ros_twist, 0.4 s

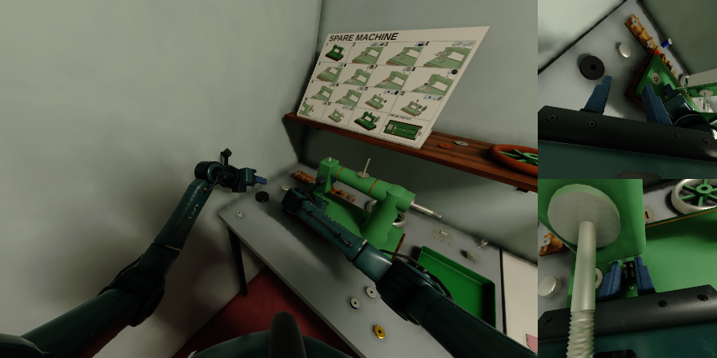R 635 -152 871, 64 -54 -55, -65 -76 0, 22. L 634 85 946, 60 -54 -59, -30 -84 46, 47. Base. Head 4 36. Camera 116 6 1345, 80 6 -59, 7 -100 0

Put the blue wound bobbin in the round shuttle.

right_twist: {linear: {x: -0.047, y: 0.033, z: 0.029}, angular: {x: 0.05, y: -0.08, z: 0.19}}
right_gripper: {position: 0.022}
left_twist: {linear: {x: 0.000, y: 0.000, z: 0.000}, angular: {x: 0.00, y: 0.00, z: 0.00}}
left_gripper: {position: 0.047}
cmd_vel: {linear: {x: 0.000, y: 0.000}, angular: {z: 0.000}}
head: {pan: 0.00, tilt: 0.00}
